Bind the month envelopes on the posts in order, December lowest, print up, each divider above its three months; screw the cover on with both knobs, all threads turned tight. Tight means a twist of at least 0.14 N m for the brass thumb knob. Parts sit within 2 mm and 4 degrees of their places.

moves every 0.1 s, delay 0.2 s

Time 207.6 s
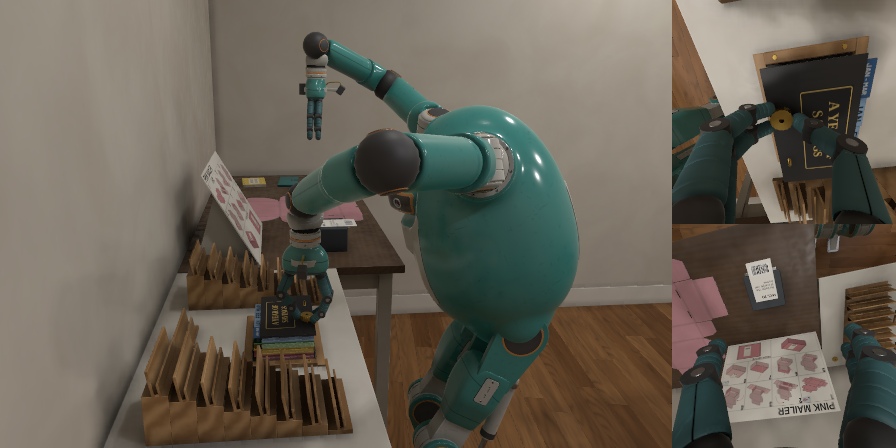C516 R485551665500600501498501400126t500425646i512574647m488574647e539521707 L486623513500600500401500517017t500517644i512482646m488482646e519535452

L500502500500554500500
L500502500499554501500e499498500
L500502500499553501500
L500502499500553501500
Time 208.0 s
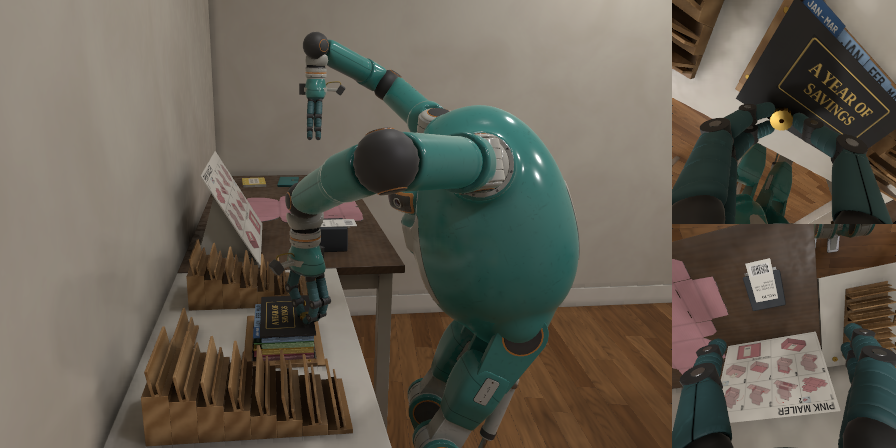C516 R485551665500600501498501400126t500425646i512574647m488574647e539521707 L486623513500600501443500582017t500517644i512482646m488482646e518535453

L500502499500553501500e501498500
L500502499500553501500
L500502499499554500500
L500502499499554500500
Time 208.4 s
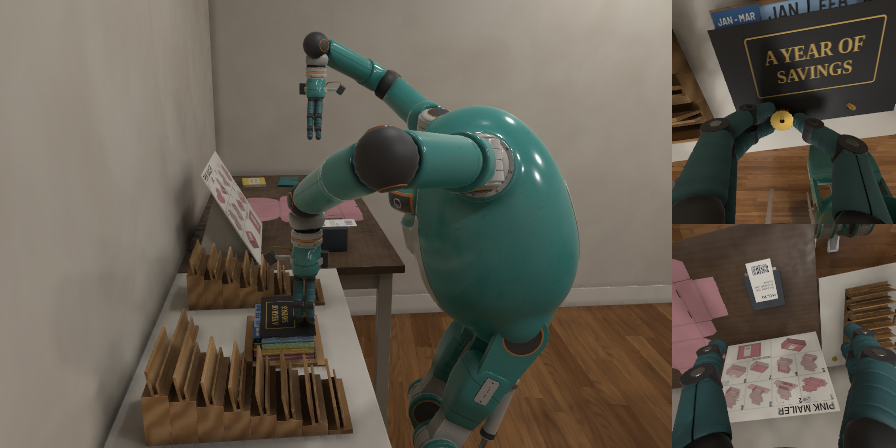C516 R485551665500600501498501400126t500425646i512574647m488574647e539521707 L487623513500600500518500598017t500517644i512483646m488483646e518534453

L500502499500553501500e500498501
L500502499500553501500
L500502499500553500500
L500502499500553500500
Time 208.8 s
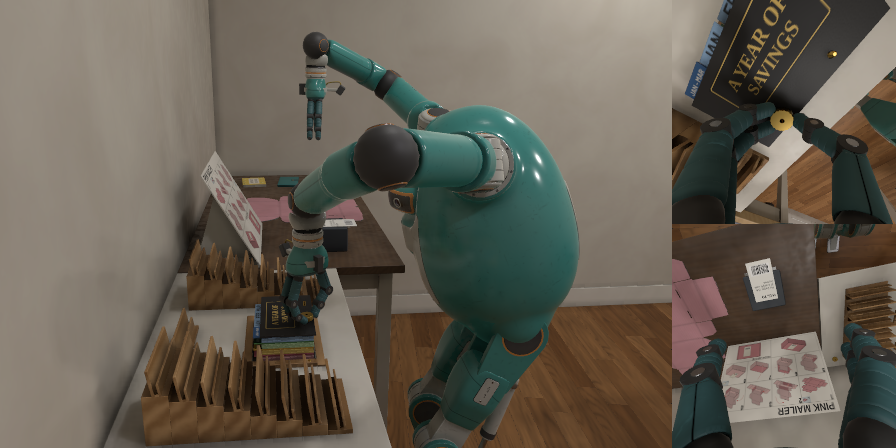C516 R485551665500600501498501400126t500425646i512574647m488574647e539521707 L487623513500600500583500556017t500517644i512483646m488483646e518533453

L500502499500553500500e500498500
L499502499500554501500
L499502499499554501500
L499502499499553501500
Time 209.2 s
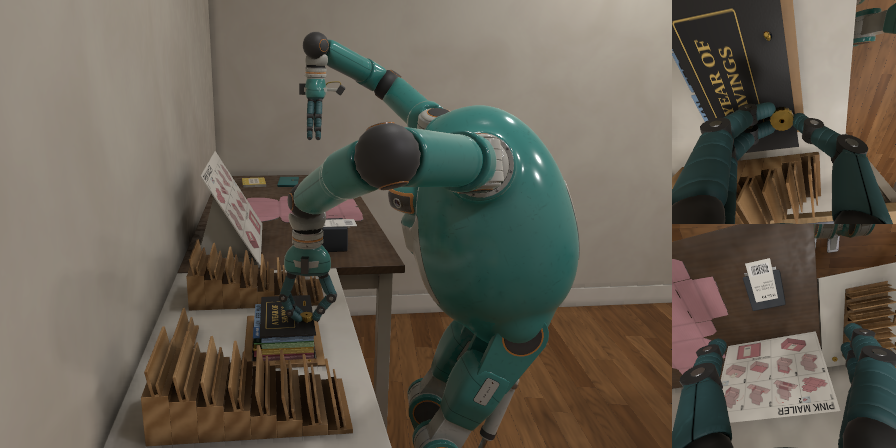C516 R485551665500600501498501400126t500425646i512574647m488574647e539521707 L487623513500600501598500481017t500517644i512483646m488483646e519533453

L499502499500549500500e500498500
L499502499500531500500
L500502500500512500500
hold
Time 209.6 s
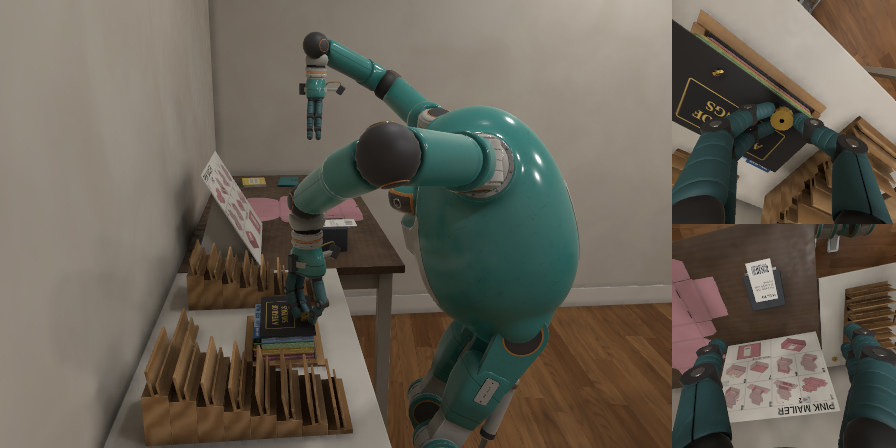C516 R485551665500600501498501400126t500425646i512574647m488574647e539521707 L487623512500600501561501421017t500517644i512482646m488483646e519532453

hold
L500501500500497500500t500493498i500506498m500506498
L500501500500492500500t500498499i500502499m500502499
L500501500500480500500t500501500i500499500m500499500
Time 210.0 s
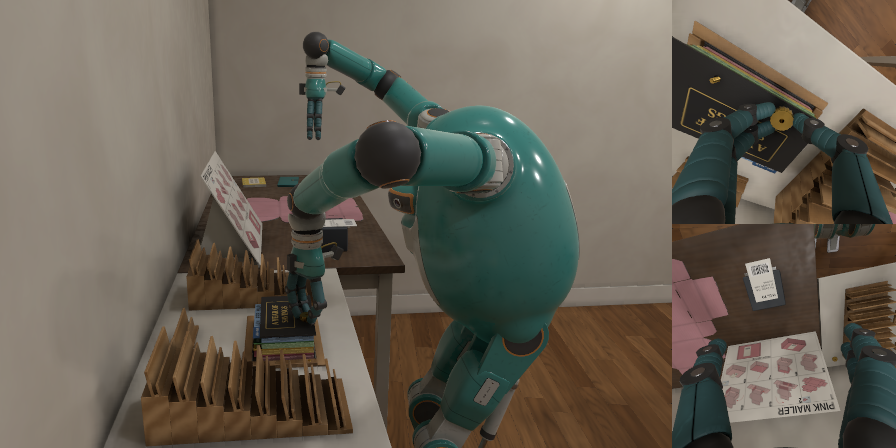C516 R485551665500600501498501400126t500425646i512574647m488574647e539521707 L487623512500600501557501418017t500517644i512483646m488483646e519532453

L500501500500467499500t500502500i500498500m500498500
L500501501500456499500t500503500i500497500m500497500
L500501501500450499500i500497500e499499500
L500500501501448500500m500498500
